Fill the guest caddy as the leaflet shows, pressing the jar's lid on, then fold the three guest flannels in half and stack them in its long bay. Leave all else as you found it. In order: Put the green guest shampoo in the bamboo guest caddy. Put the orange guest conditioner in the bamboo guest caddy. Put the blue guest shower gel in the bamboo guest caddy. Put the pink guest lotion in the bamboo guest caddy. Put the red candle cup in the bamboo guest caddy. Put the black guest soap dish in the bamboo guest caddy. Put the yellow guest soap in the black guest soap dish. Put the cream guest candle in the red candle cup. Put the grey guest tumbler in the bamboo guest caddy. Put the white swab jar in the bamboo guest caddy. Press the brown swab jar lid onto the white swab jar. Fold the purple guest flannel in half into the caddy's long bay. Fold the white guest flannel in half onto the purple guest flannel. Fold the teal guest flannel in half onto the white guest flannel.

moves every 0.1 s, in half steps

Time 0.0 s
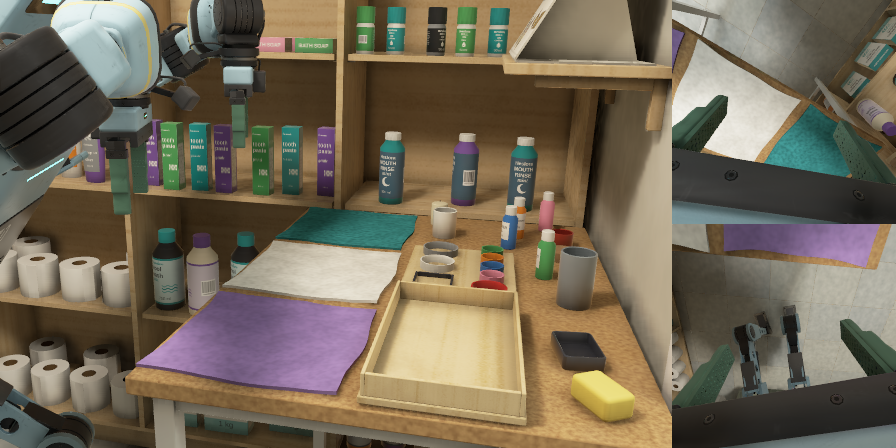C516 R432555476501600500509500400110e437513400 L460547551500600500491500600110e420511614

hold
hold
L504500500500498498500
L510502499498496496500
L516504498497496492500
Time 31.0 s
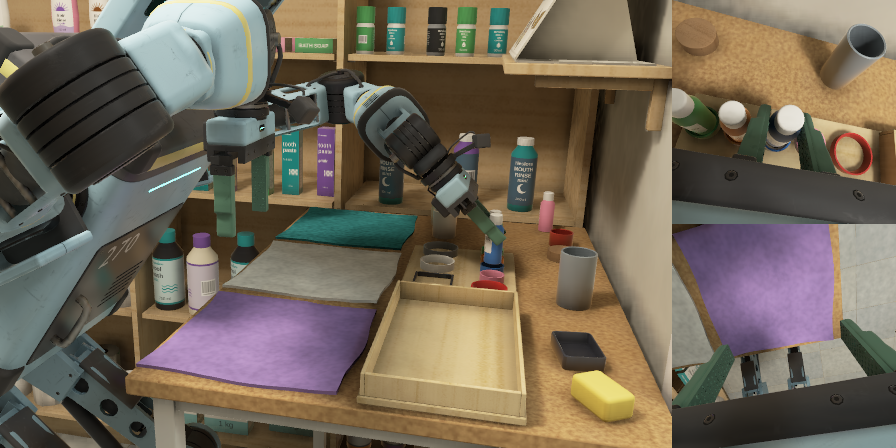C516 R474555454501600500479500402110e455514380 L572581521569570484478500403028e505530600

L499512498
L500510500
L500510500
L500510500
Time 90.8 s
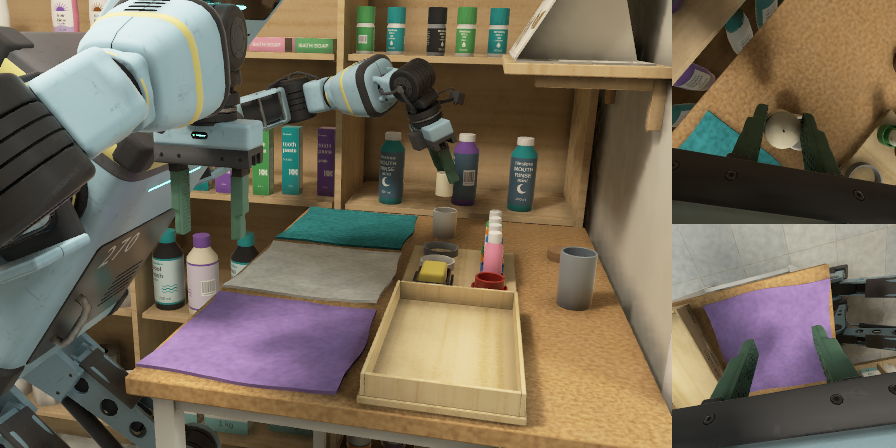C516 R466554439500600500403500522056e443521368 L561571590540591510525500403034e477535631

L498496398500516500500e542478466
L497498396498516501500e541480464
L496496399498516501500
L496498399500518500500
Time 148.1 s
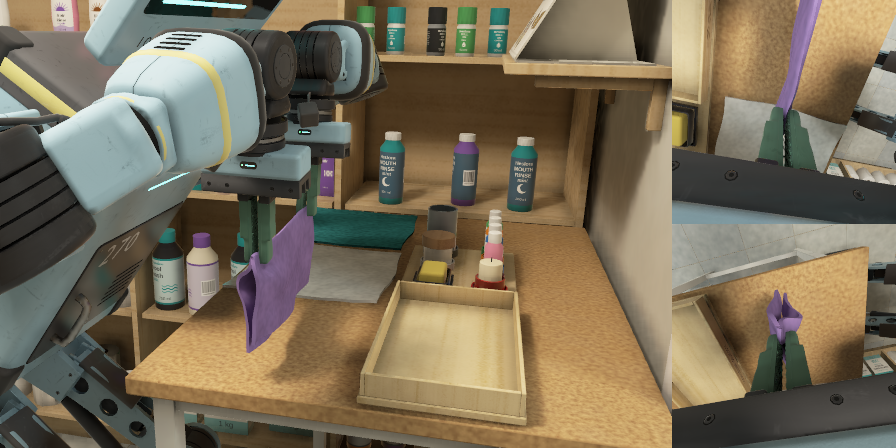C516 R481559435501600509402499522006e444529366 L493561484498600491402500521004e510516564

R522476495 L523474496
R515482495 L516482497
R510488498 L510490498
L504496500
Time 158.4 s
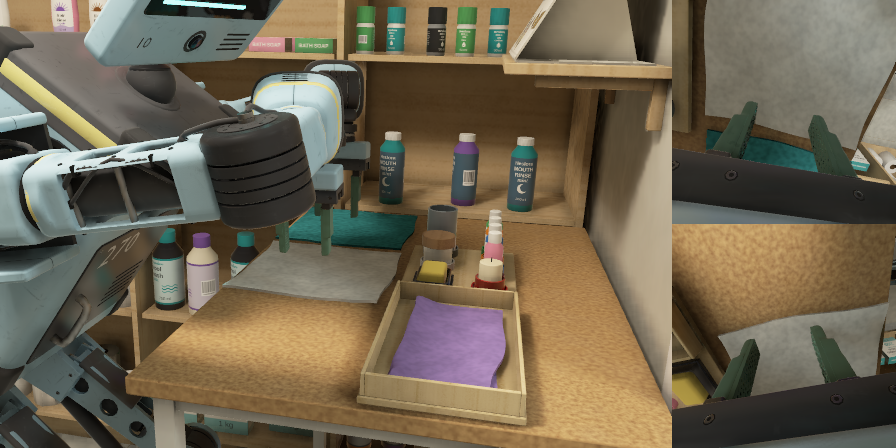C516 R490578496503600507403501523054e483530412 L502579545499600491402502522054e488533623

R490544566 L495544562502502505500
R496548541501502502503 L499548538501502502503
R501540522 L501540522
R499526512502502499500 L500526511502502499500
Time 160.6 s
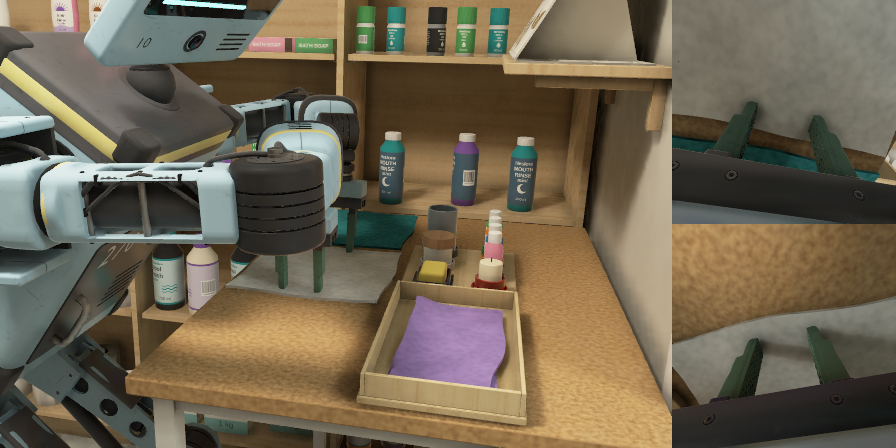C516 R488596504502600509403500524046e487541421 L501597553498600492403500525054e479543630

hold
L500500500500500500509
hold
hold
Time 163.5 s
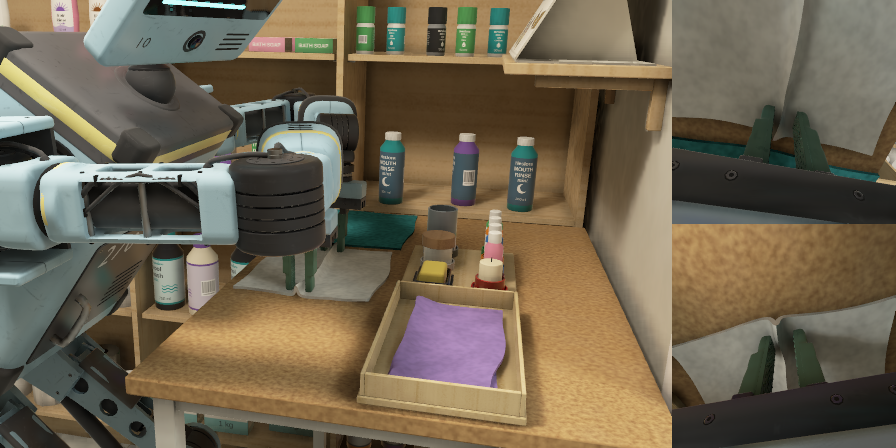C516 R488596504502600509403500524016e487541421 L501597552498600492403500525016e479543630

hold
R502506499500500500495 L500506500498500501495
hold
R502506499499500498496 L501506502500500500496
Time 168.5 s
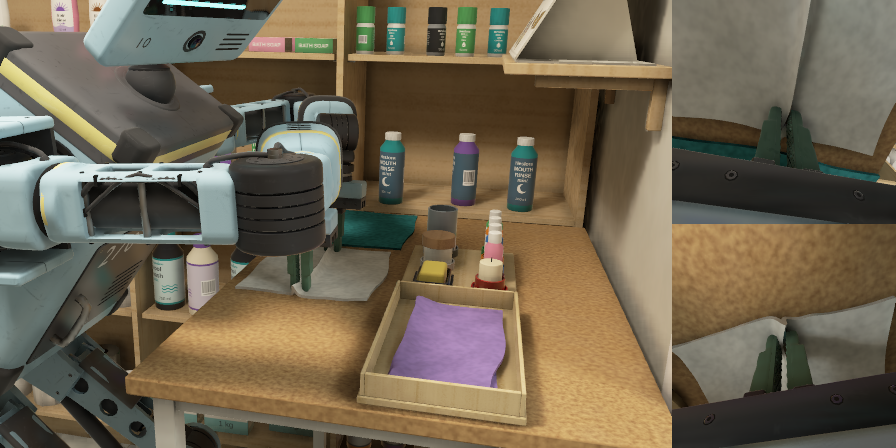C516 R489596504503600509403501524007e487541421 L501597552498600492403500525008e479543630

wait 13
R500498500 L501496502
R500486500 L501486502
R501468502501500502500 L501468502
R501454502 L500454500500498500500
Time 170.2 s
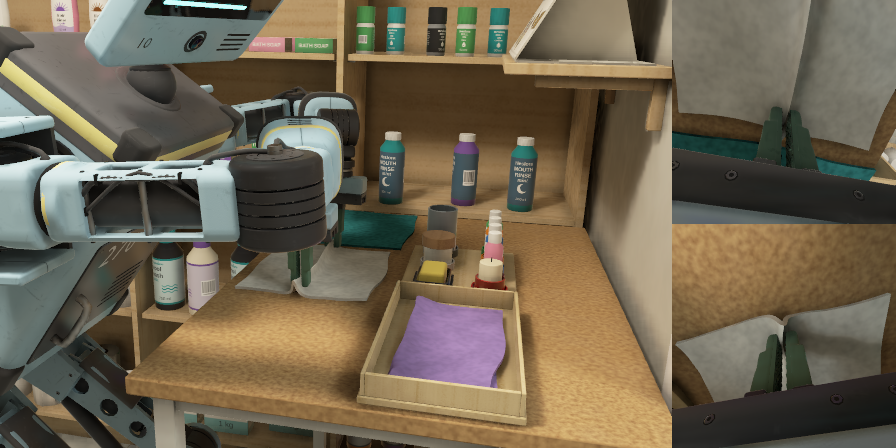C516 R489592504502600509403500524006e487539421 L501594553498600492403500525006e479542631

R502446499498500501495 L502446499
R504442498 L502444499
R504442498 L502444499
R503444497501498502500 L501444497
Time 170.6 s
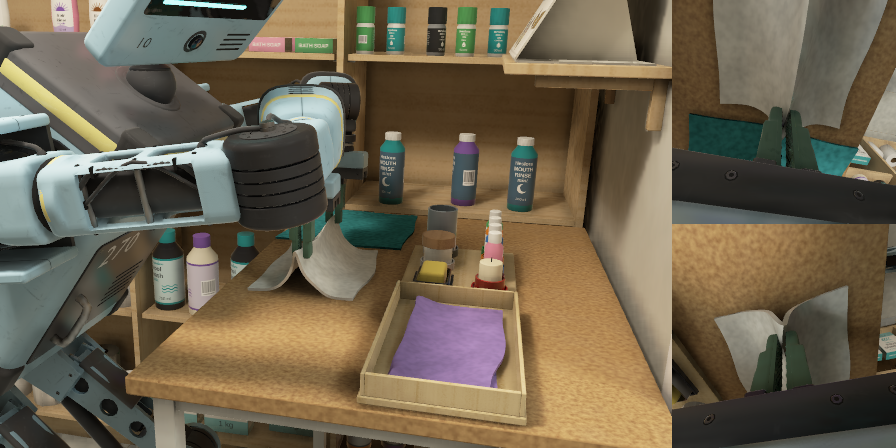C516 R489580504502600508403500524006e486533422 L502582552498600491403500524006e480538630

R503444497 L500444496501498502500e507474492
R503442497 L500442496
R502442495500498500500 L500442496
R502446490 L500446491
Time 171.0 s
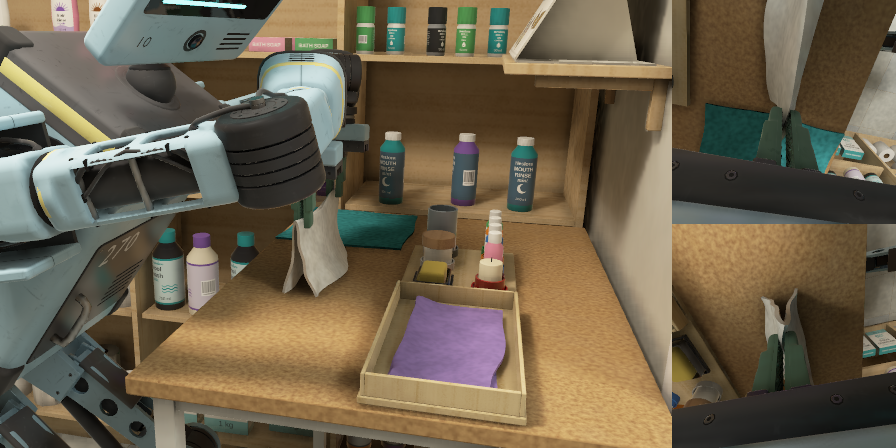C516 R489568503501600509403499523004e485527421 L502569551497600491403499523006e482533628

R502452479 L500452480500498500500
R500456467 L499458468
R497468455 L497468455
R496480447 L497480449
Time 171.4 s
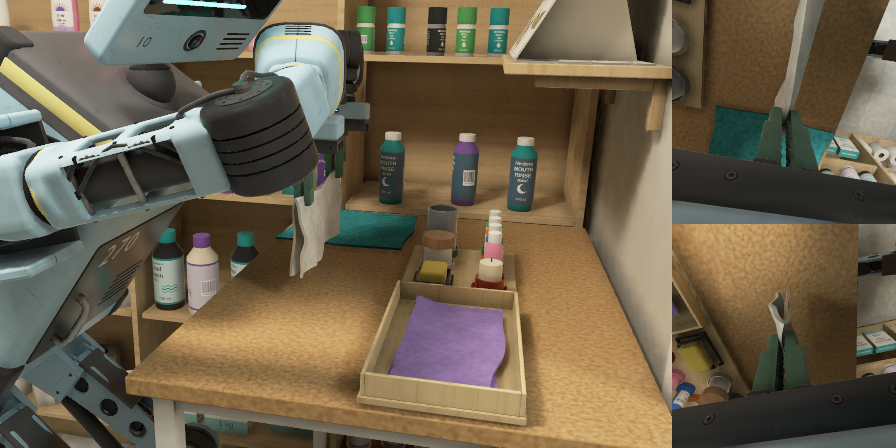C516 R489559496501600509403499523004e483523416 L501560545498600491402499522006e487528622

R497486444 L497486444e534472458
R497490444 L497488444e532472455
R496490443 L495488445e532474453
R495490445 L495490445e529476452
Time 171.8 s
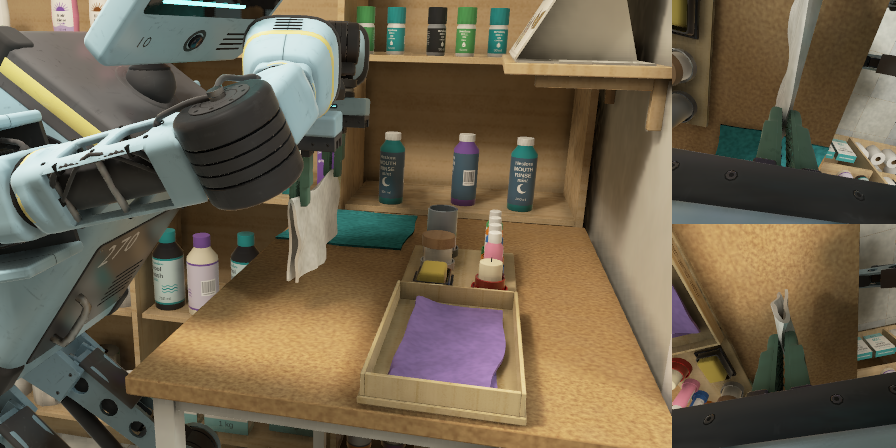C516 R489556484501600509403499523004e479524405 L501557533497600492402499522006e495522612

R497490453 L498490452
R498492461 L498492461
R499494474 L499494474
R499498483 L499498483
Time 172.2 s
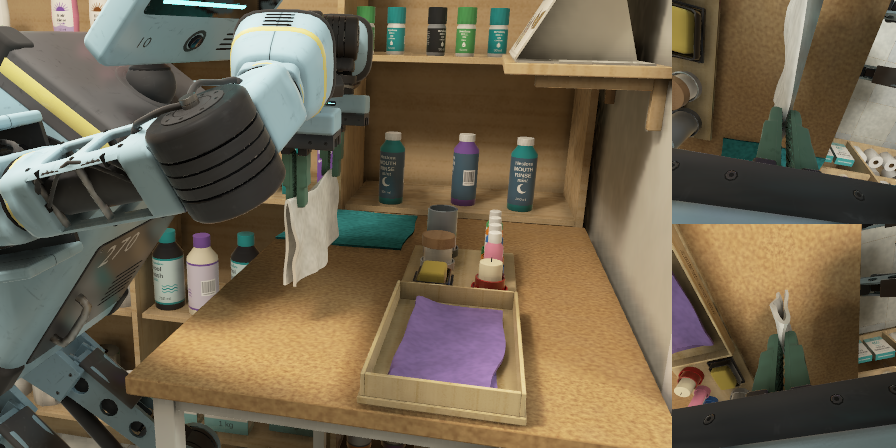C516 R488554476501600509403499523004e475524398 L500556525498600492402499522006e499519604

hold
hold
hold
L500500500
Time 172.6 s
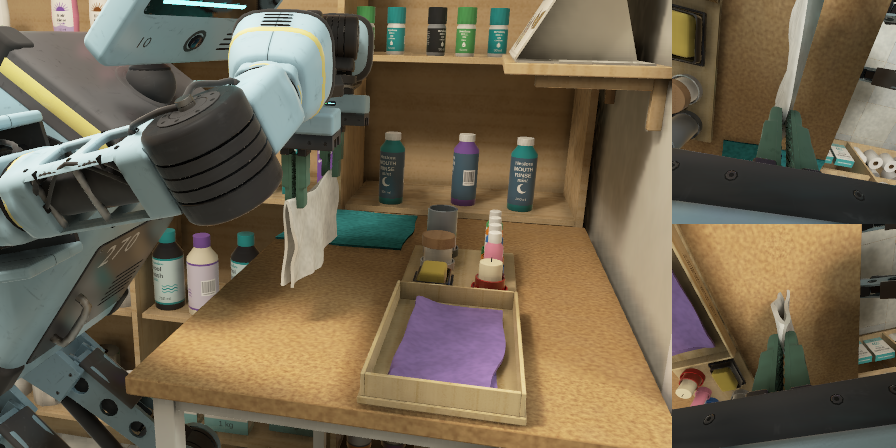C516 R488554475501600509403499522004e475525397 L500556524498600491402500522006e499519603

hold
hold
hold
hold
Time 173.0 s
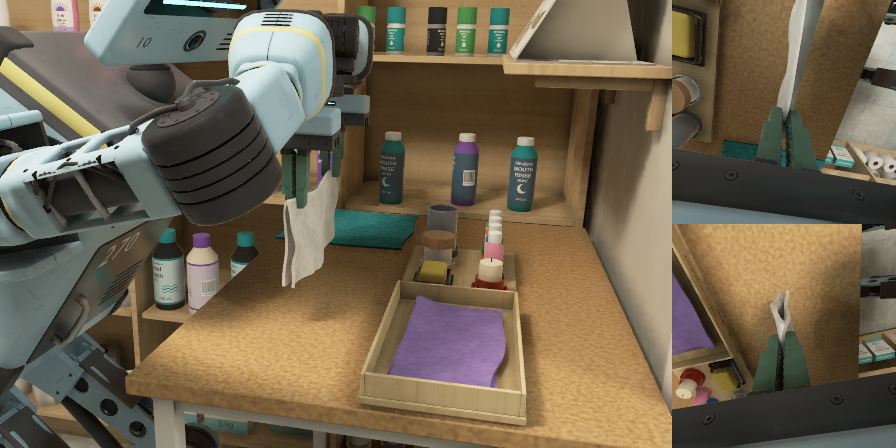C516 R488554475501600509403499523004e475524397 L500556524498600491402500522006e499519603

R502498486e485482487 L501498488
R502496471499498498500e471470469 L503498472499500498500
R504494450e465484456 L506496449
R506496436500500496500 L506496436500500496500
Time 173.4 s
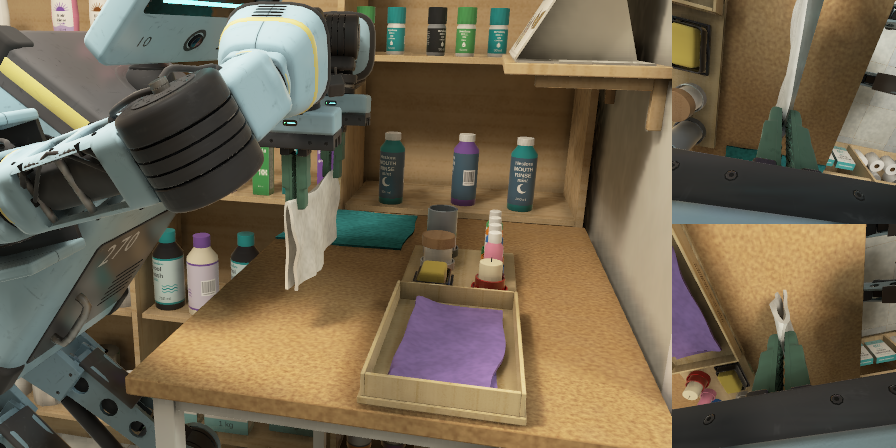C516 R489554469502600508402500522004e470521392 L501555518499600491402501522006e502517598

R508498426498500496500 L508496426500500496500
R508494424498500496500 L509494423498500496500
R507494422498500496500 L509496422498500496500e516480427
R509494423498498495500e447502449 L509496423498500495500e511478427
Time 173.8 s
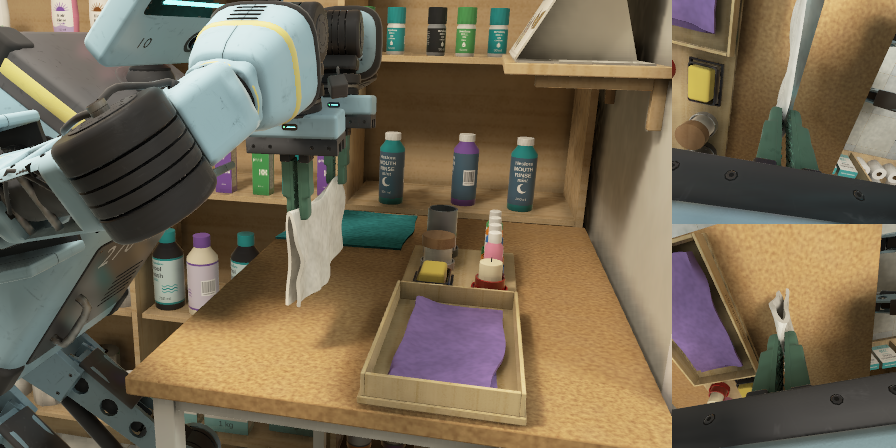C516 R491553453505600508403503522004e461524380 L503554502501600491403503522006e506513582

R514496424498498495500e445492455 L514496424499500494500
R523494428498500495500e452498462 L522496427498500495500
R540496438499500494500e472506477 L541496435497500493500
R558496448498500490500 L558496448498500490500
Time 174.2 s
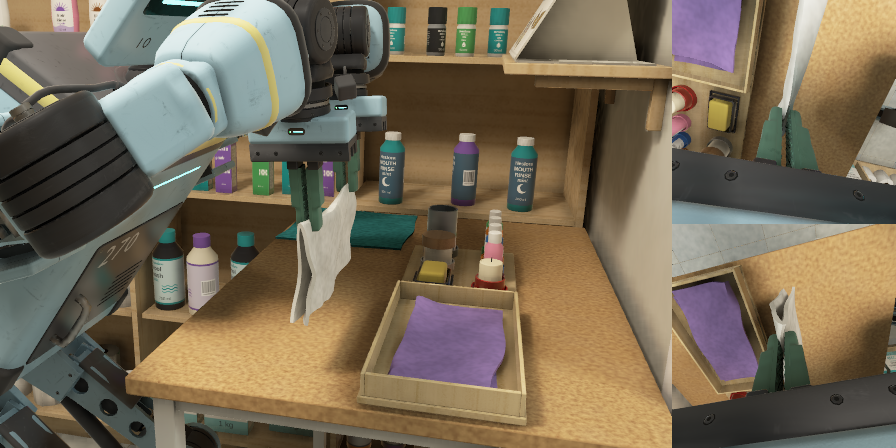C516 R496552438509599507403508522004e452524373 L508553486506599490403508522006e508511568

R571498462497500488500 L571496462498500490500
R575500471495500489500 L575500473498500490500
R579500476498500490500 L580500477497500488500
R579500480497500488500 L580498477497500488500
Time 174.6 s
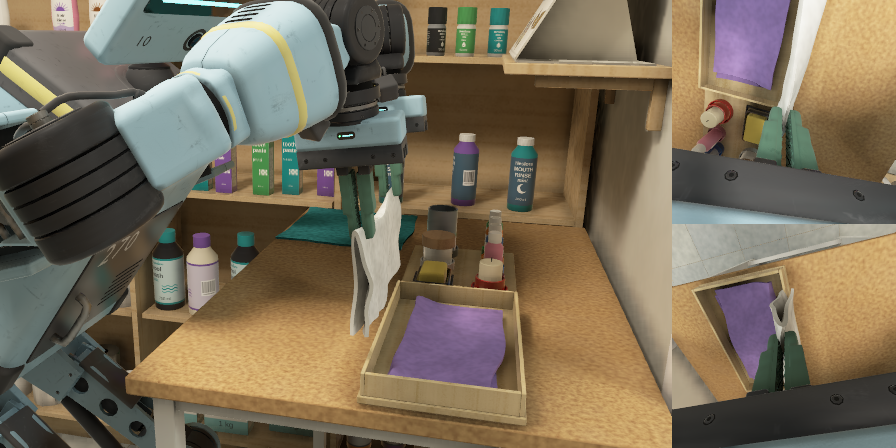C516 R512551431516599505403514521004e455526374 L524553479513599489404515522006e509512561

R581502479496500486500 L580498477497500488495
R579502480496500486500 L579502480497500488500
R580502482498500486500e522500519 L579504480496500486500
R580504484498500486500e522500521 L580504482496500486500
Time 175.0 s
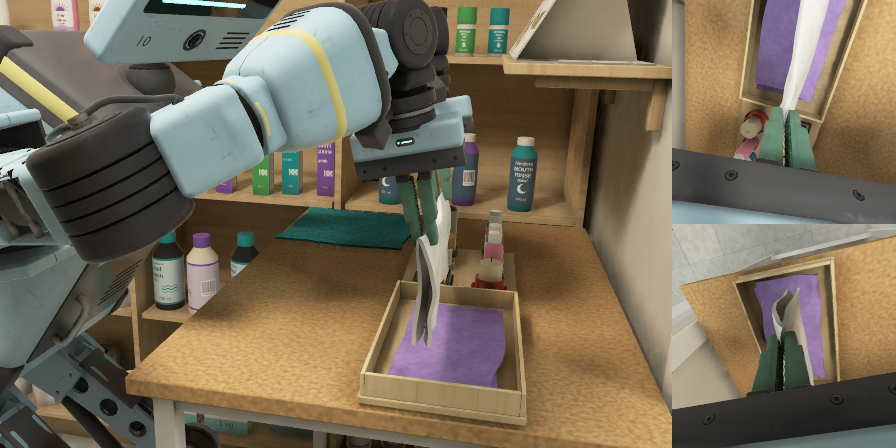C516 R529552426524597503405523521004e460527378 L541553475521597487405523521004e510515555

R579512484496500486500e522504521 L578510483496500486500
R572524485496500486500e521510517 L573522482496500486500
R552542490498500486500 L553542487496500486500
R528558494499500487500 L530558493497500488500
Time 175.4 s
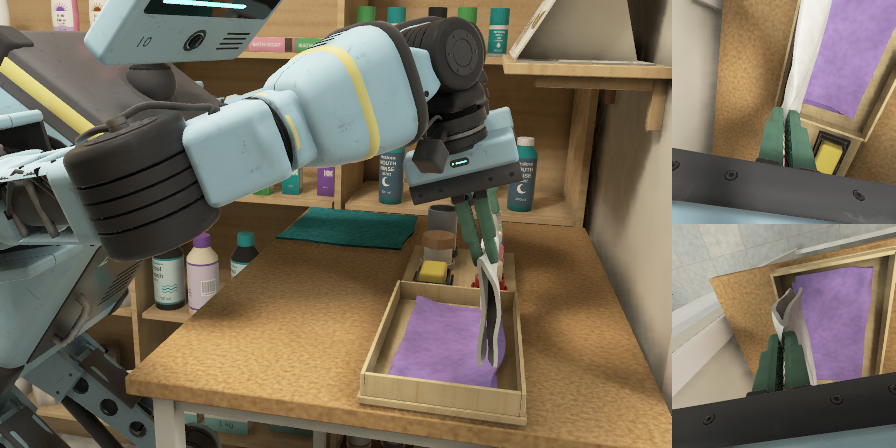C516 R544557423533594501407532521004e464529381 L556558472529594485408532521004e511519550

R499556503497500488500 L500556500497500488500
R481540506497500488500e480534474 L480540505497500488500e503502531
R476524506498500490500e480526476 L475524507498500490500e501496530
R482516504499500494500e484514483 L482514504498500495500
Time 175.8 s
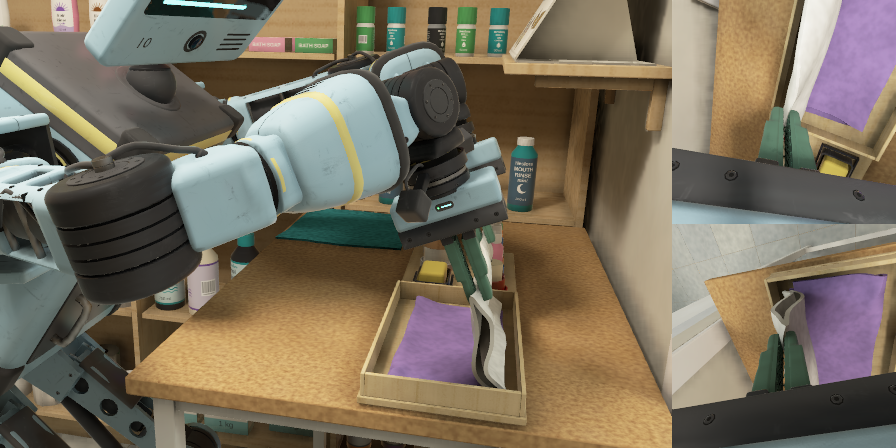C516 R541566424540592499410539520004e461535377 L553568472537591483410540520004e512521555

R493508503 L492508501
hold
hold
R500500500499500498500
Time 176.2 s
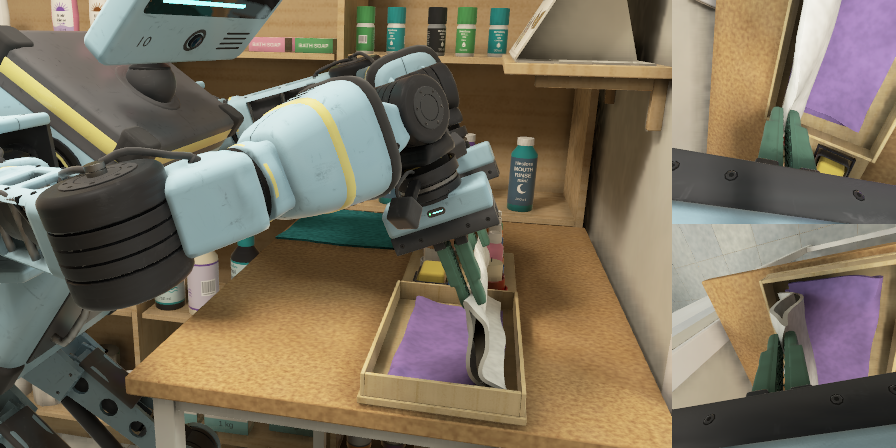C516 R541567424541591499411540520004e460536376 L552569472537591482411540520004e512521556

hold
L500500500
hold
L500500500501500497500
R496502502501500497500 L496504502
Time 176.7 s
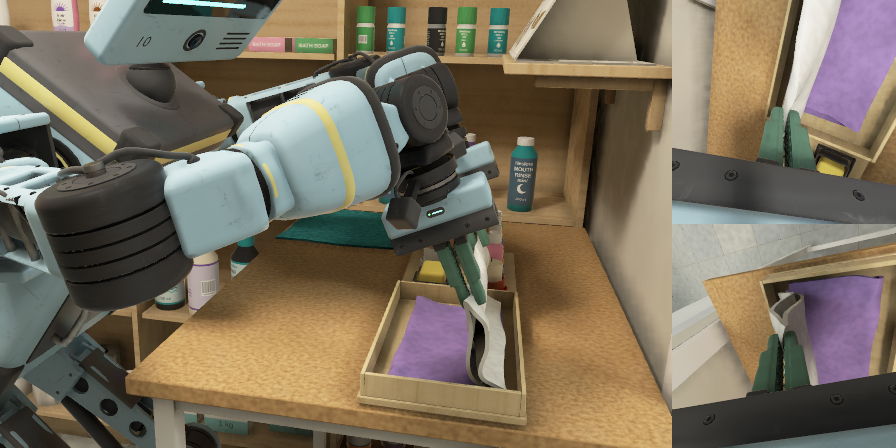C516 R541567424541591499411541520004e460536376 L552569472537591483411540520004e512521556

R492508501 L492508501498500496500
R486514502500500496500 L486514504498500495500
R480520505499500494500 L482520504499500494500
R477522504499500492500 L477524504499500494500
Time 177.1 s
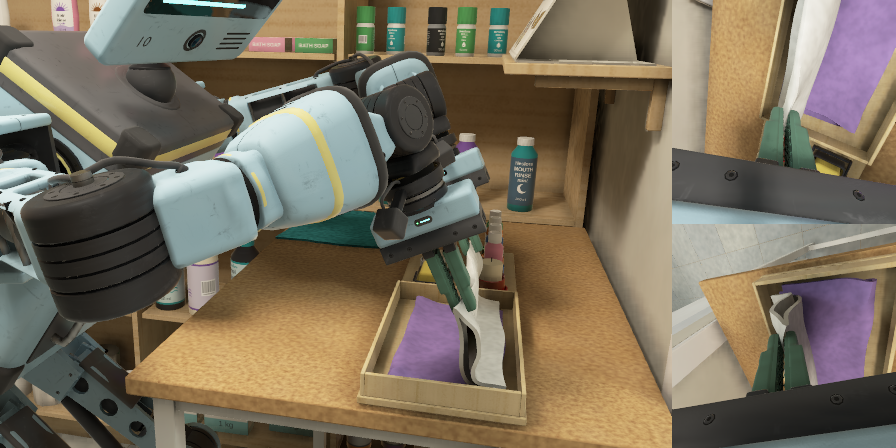C516 R538570425544590499412543520004e457538374 L550572473540590482412543520004e512522558

R477524504499500492500 L476526506499500492500
R476524504499500494500 L476526506499500492500
R476526506499500494500 L476526506499500492500
R476526504498500495500 L476526506499500494500
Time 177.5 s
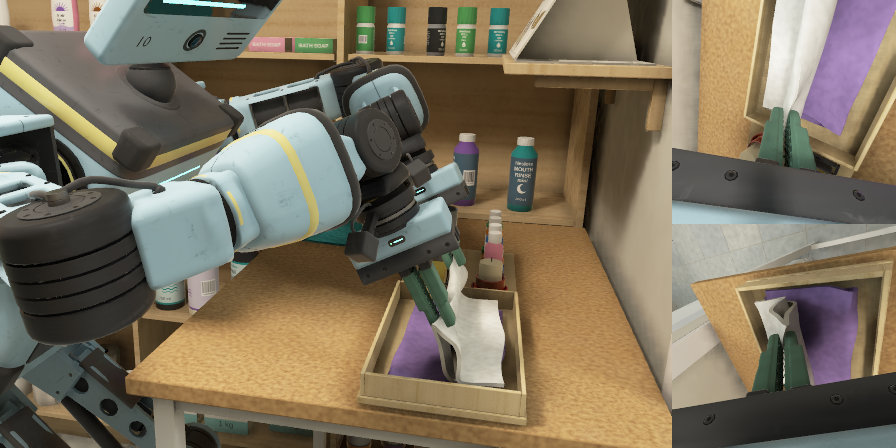C516 R533575425549587499414548520004e453541370 L545577474545587481415549519004e513523561

R476526506498500495500 L476526506499500494500
R476526506499500494500 L478526505499500494500
R476526506499500494500 L478526505498500495500
R476526504498500495500 L476526506498500496500
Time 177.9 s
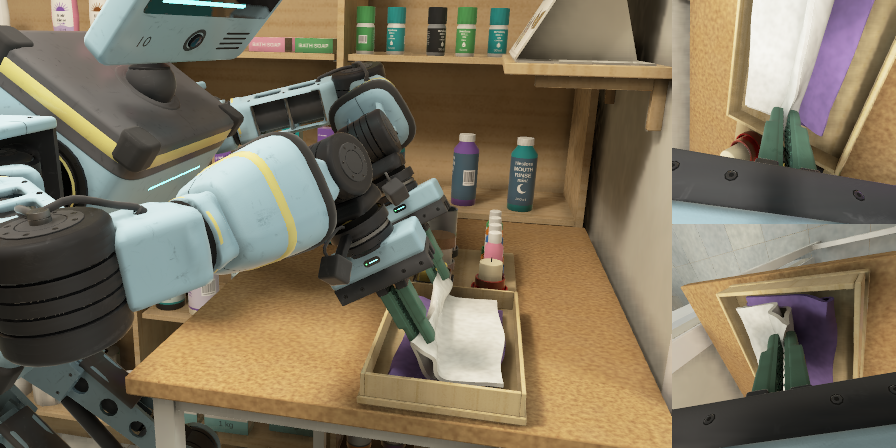C516 R528581427552585498416552519004e450544368 L540583475549585480417552519004e513525562

R477526504498500496500 L476526506500500496500
R480522505 L480524505
R482518504 L484520503
R488514503 L488514503
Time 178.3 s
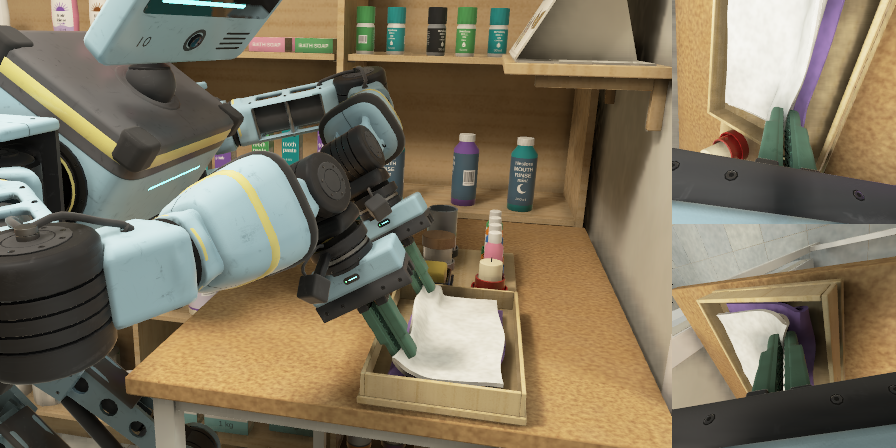C516 R523586428553585497417553519004e448546367 L535588476550584480418554519004e514527563

R493510503 L492510501
R496504502 L496504502
hold
hold
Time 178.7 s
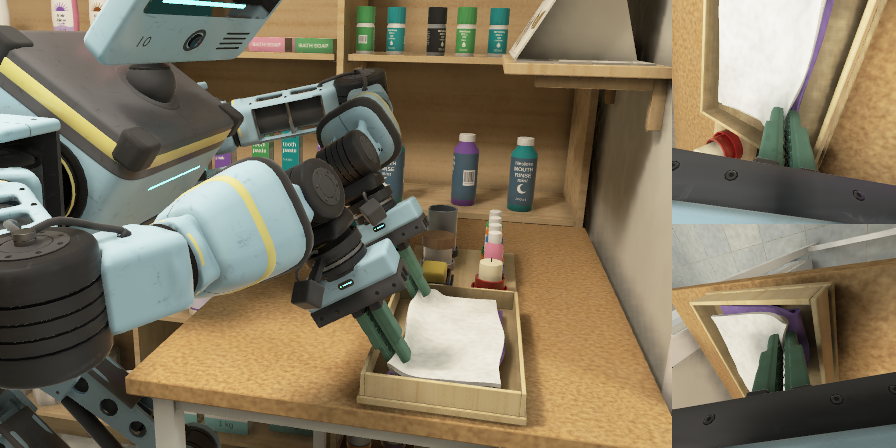C516 R522587428553585497417553519004e448547366 L534589476550584480418554519004e514527563

hold
R500500500500500500515 L500500500500500500515
hold
hold
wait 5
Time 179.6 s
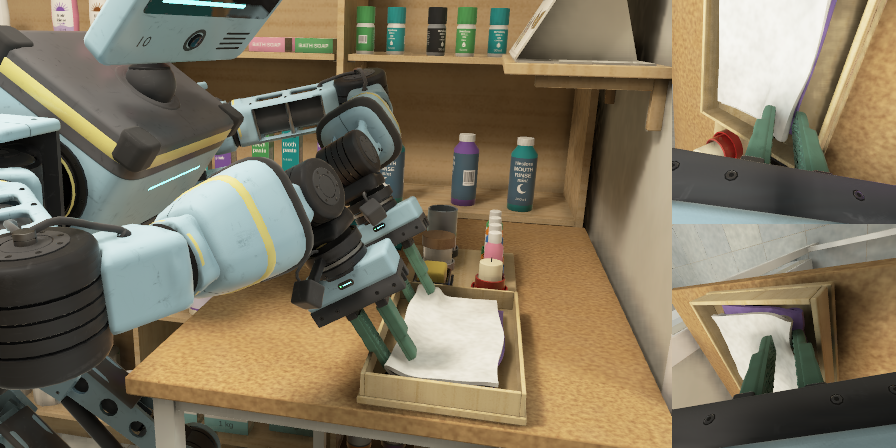C516 R522587428553585497417553519019e448547366 L534589477550584480418554519019e514527563

R496494502 L497494499
R492486501 L492486501
R487476501 L486476502498500501500
R484470503500500500503e495480498 L482470504499500503503e493476510
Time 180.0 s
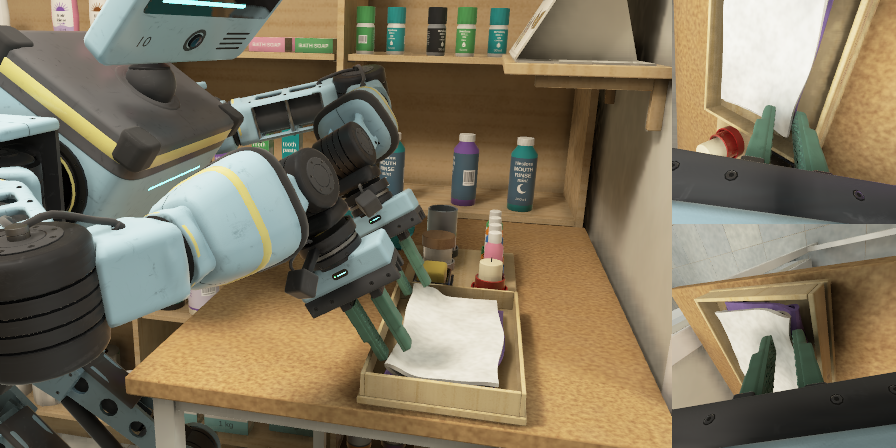C516 R520583428553584497417553519019e447546366 L532585477550584480417553519019e513526563

R480466505501500502500e495474498 L480466505500500504500
R478466505501500506500 L478464505501500506500
R480464505501500508500 L478464505501500508500
R480464505502500510503 L478464505502500510503
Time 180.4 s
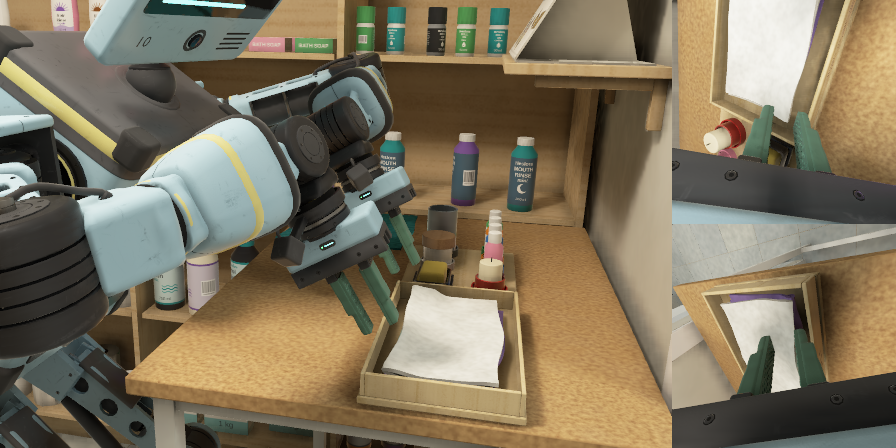C516 R515576429550587498415549519025e446541366 L527578478546587480415549519025e512521565

R482468504502500510500 L482468504502500510500
R485474505501500508500 L486474504503500507500
R490484502 L490484502502500505500
R494490501502500504500 L494488501
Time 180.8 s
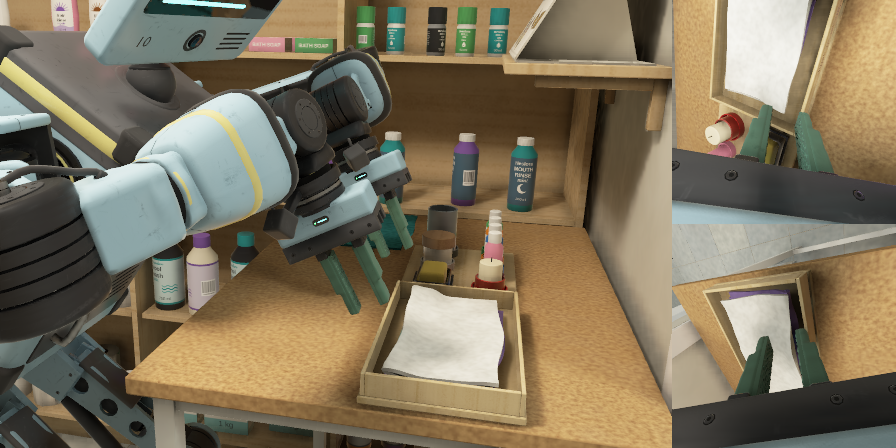C516 R512571430546589499413545519025e447538366 L524573478541589481413544520025e511518565

hold
R500498500
hold
hold
R493500503499500503503 L492500517502500504504
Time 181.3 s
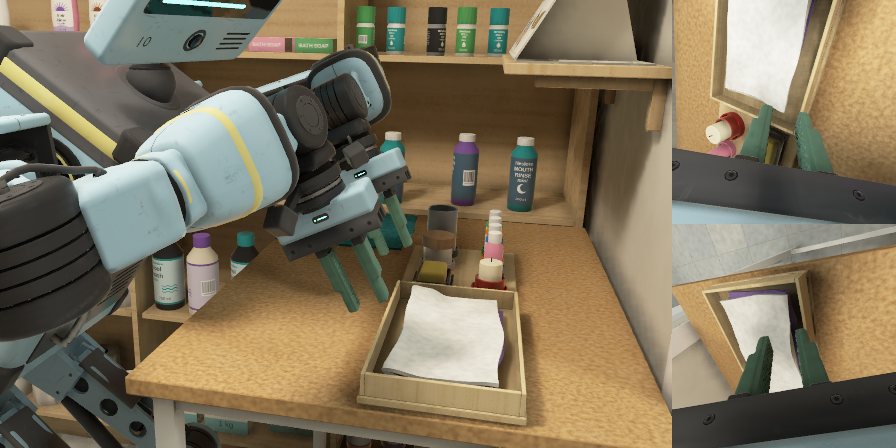C516 R512571430545589499412544520025e447538366 L524572479541589482413544520025e511518565

R483502506501500506505 L482500534503500507511
R474502510501500508500 L473498556504500514500
R465502509503502512504 L464498575506498517508
R459502512502502514500 L459498589509498520500e486498572
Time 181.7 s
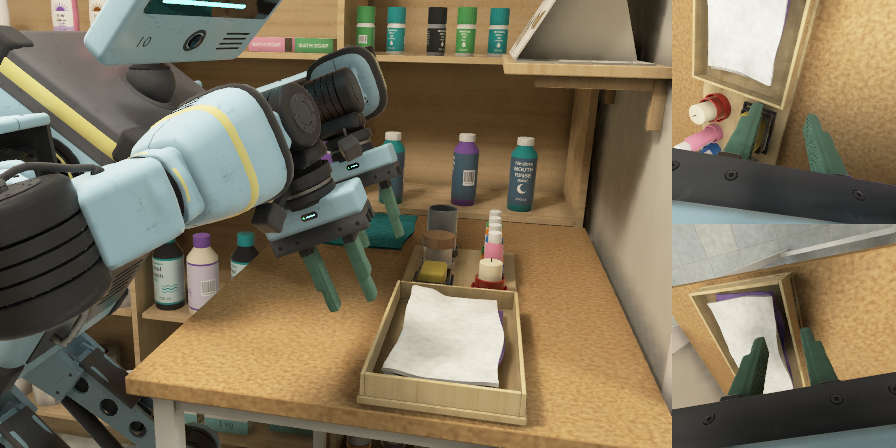C516 R507571431539592500410538520034e447537366 L519572490533593484409536520044e510518575

R456502515503500516503 L456498592510498522509e482498576
R456502515503500516500 L461502594509500520500e479508580
R460504514503500516503 L466504596508500518509e474512584
R466504511503500516500 L474508599507500516500e469518586
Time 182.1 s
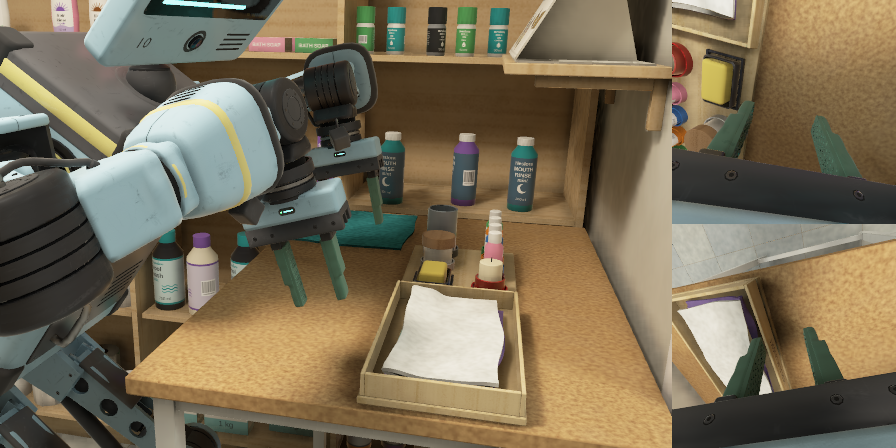C516 R498572434528596502406527521040e447536366 L510572510519598490405521522062e505519592

R469504509502500514503 L483512600506500513509e462524592
R470504511504500514500 L487516598507500510500e460530586
R470504511504500514503 L488516600507500510509e452530583
R471504509503500516500 L490516599507500510500e445530582
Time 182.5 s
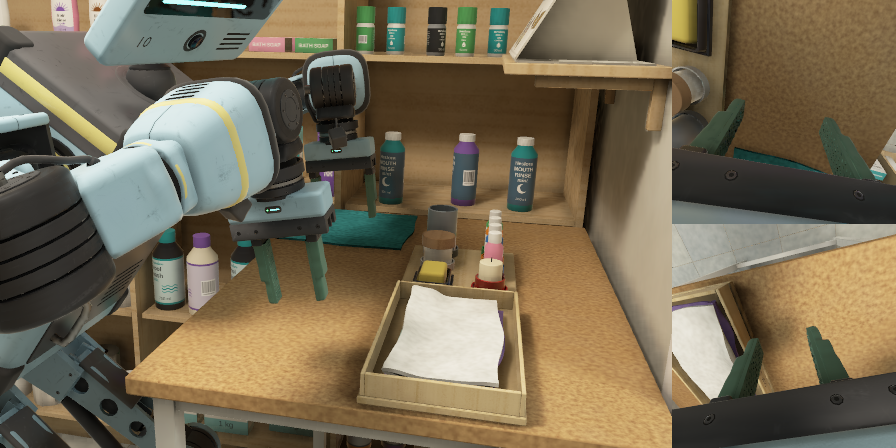C516 R491573437518598504404517522046e447536367 L507575531511599494403512523080e496525611

R472504510503500516503 L488516600507500510509e439530578
R474504511504500514500 L489516597507502510500
R474504510504500514504 L490518599505502511508
R469506509504502514500 L491526596505500511500
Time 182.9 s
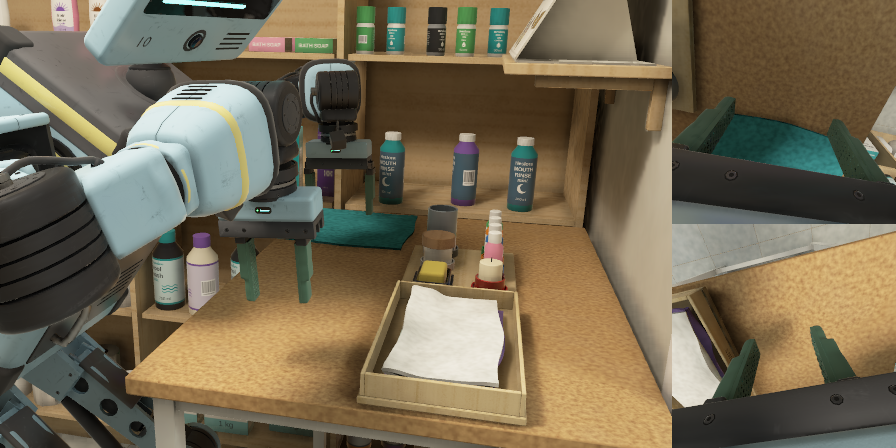C516 R485574439507599507403506522053e448536367 L504579552504600498403504524097e482533627

R466506513503500512500 L494536588506500508500
R470506511501500506500 L499546566
R474506511499500503503 L503548545503500501503
R484504507e500496500 L503538525
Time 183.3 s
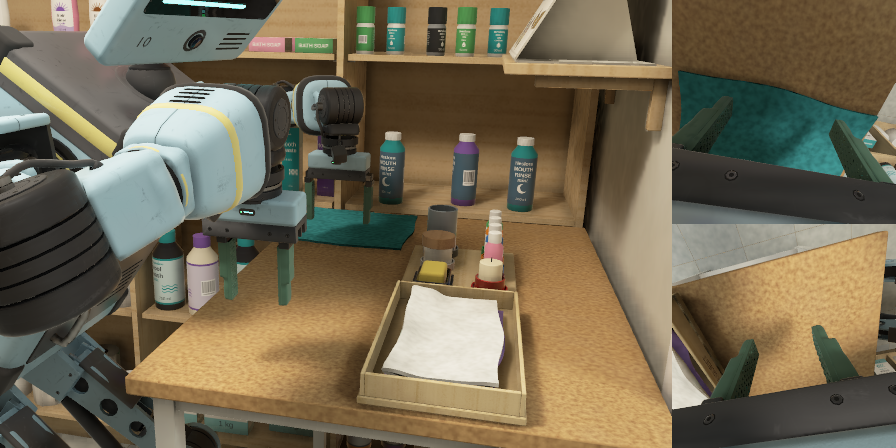C516 R479575441502600508403500522056e448537367 L504588567499600500403499524100e470540636

R489504505e498492501 L502526514
L501512506
hold
L500500500
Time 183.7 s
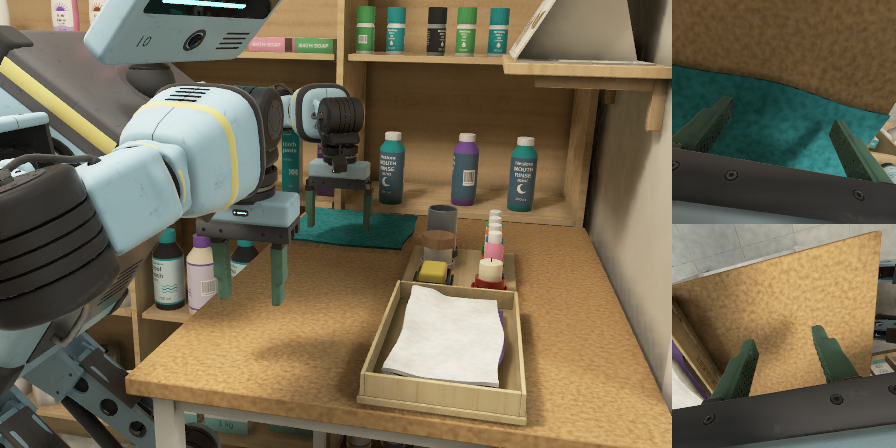C516 R477575442502600508403500522056e448536367 L504591569500600500403499524100e468541637

hold
hold
L502504499
L502510499
L500516500
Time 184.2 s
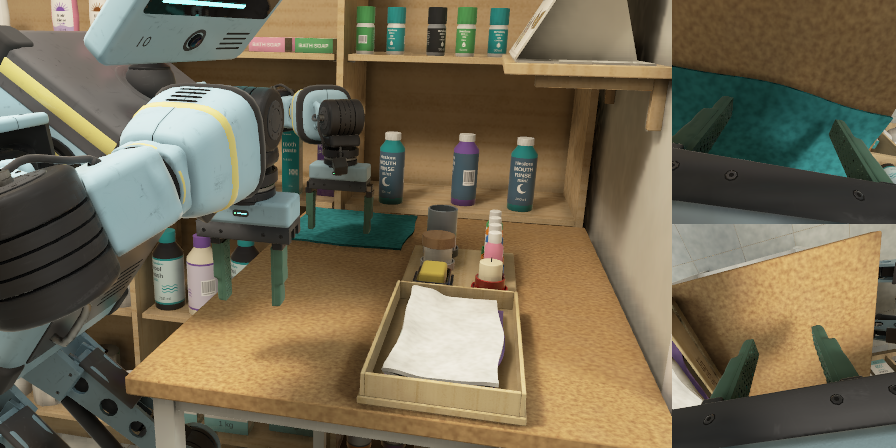C516 R477575442502600508403500522056e448536367 L504593569500600500403499524100e468542637

L500520500
L501520497
L501516497499500498500
L502512499
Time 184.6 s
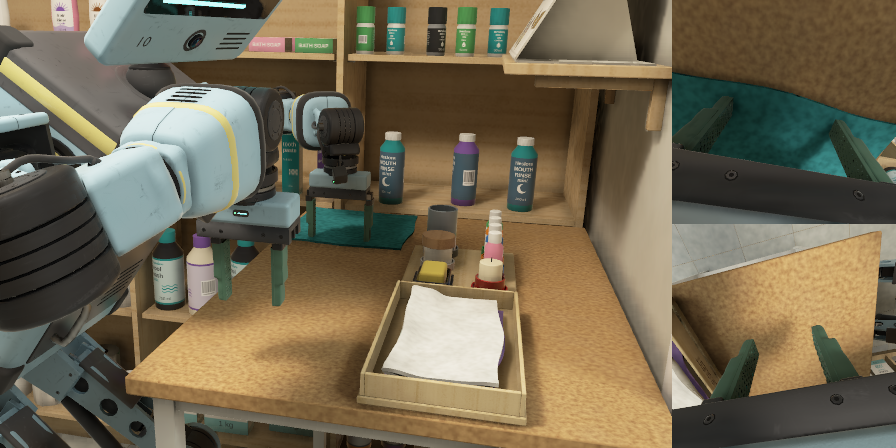C516 R477575442502600508403500522056e448536367 L504596569500600500403500524100e468542637

L500508500
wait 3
L500502500
hold
hold
L500504500
hold
L500502500
L499502494
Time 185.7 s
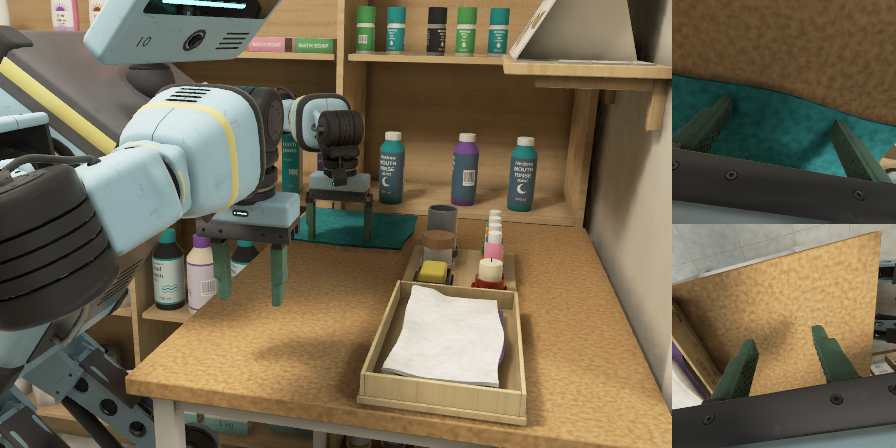C516 R477575442502600508403500522056e448536367 L504597569500600500403500524100e468543637

L497502488
L495502478
L492502468
L492502458
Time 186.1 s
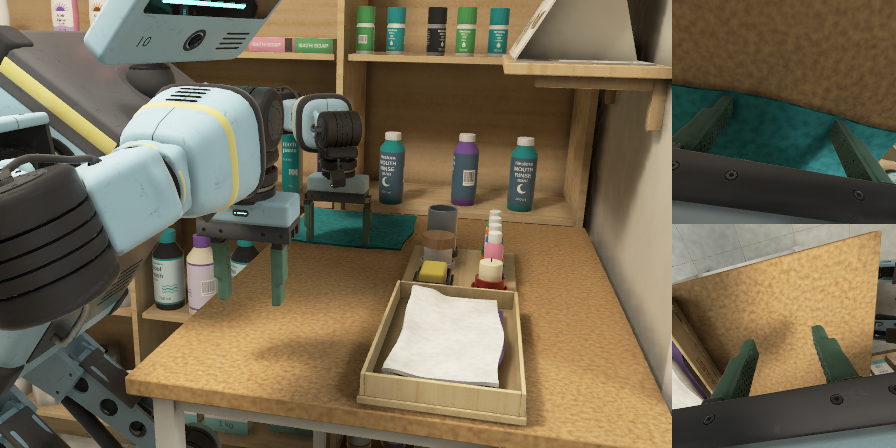C516 R477575442502600508403500522056e448536367 L503597565500600501403500524100e472542635

L489502452498500501500
L488502448
L488502448
L488502448
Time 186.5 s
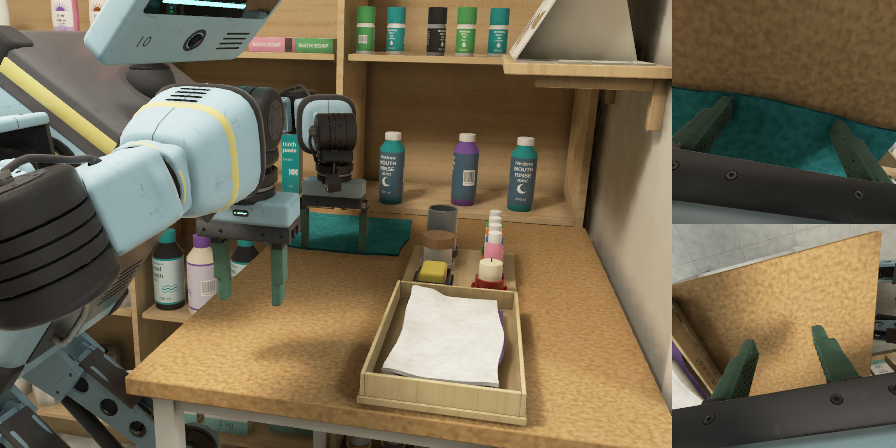C516 R477575442502600507403500522056e448536367 L501597555500600501403500524100e481541629

L490502448
L490502448
L488502448
L488502448
